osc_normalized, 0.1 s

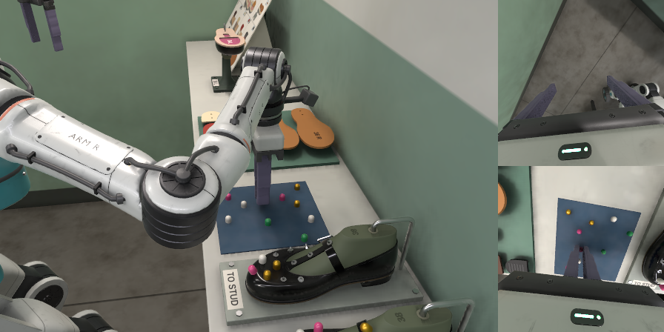R 419 -427 27, 0 0 -100, -65 -76 0, 10. L 484 471 139, 0 0 -100, 0 -100 0, 128. Camera -99 -832 522, 64 54 -55, 64 -76 0

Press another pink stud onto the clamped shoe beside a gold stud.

[-0.060, -0.066, 0.057, 0.000, 0.000, 0.000, 1.00, 0.000, 0.000, 0.000, 0.000, 0.000, 0.000, -1.00]
